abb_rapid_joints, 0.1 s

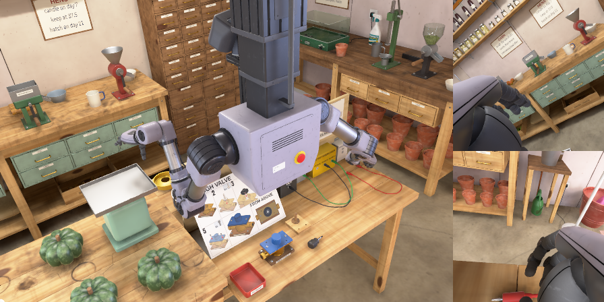R joints -20 47 53 14 -29 124, 217 -785 808, 41 -2 -91, -31 -94 -12, 13, tips 15 27 109, 23 66 109, 5 43 75, -11 40 66, -27 38 59. L joints 23 3 132 -9 -97 8, 518 315 1221, 35 7 -93, -91 -22 -36, 96, tips 15 12 123, 26 -105 124, 5 -106 125, -16 -106 122, -40 -102 103. Torso joints 576. Base. Camera -861 670 2066, 72 -42 -55, -54 -84 -8
T_ROB_R: MoveAbsJ [-20.4,47.1,53.3,13.7,-29.4,124.2], vmax, fine, tool0;
T_ROB_R: g_MoveTo 12.7;
T_ROB_R: Set_thumb [15.3,26.8,108.6];
T_ROB_R: Set_index [22.6,65.7,109.3];
T_ROB_R: Set_middle [5.0,43.2,74.6];
T_ROB_R: Set_ring [-11.3,40.3,66.1];
T_ROB_R: Set_little [-27.1,37.8,59.0];
T_ROB_L: MoveAbsJ [22.8,2.7,131.8,-8.8,-97.5,8.2], vmax, fine, tool0;
T_ROB_L: g_MoveTo 96.0;
T_ROB_L: Set_thumb [15.0,12.0,123.1];
T_ROB_L: Set_index [25.9,-105.4,124.4];
T_ROB_L: Set_middle [5.0,-106.2,125.3];
T_ROB_L: Set_ring [-16.1,-106.3,121.7];
T_ROB_L: Set_little [-39.7,-102.0,103.2];
Set_torso [575.6];
Set_base [0.0,0.0,0.0];

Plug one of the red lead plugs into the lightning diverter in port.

T_ROB_R: MoveAbsJ [-14.8,44.7,45.8,14.8,-24.3,115.3], vmax, fine, tool0;
T_ROB_R: g_MoveTo 13.0;
T_ROB_R: Set_thumb [16.0,26.2,108.0];
T_ROB_R: Set_index [22.4,65.7,109.3];
T_ROB_R: Set_ring [-11.6,40.3,66.2];
T_ROB_R: Set_little [-27.4,37.7,59.1];
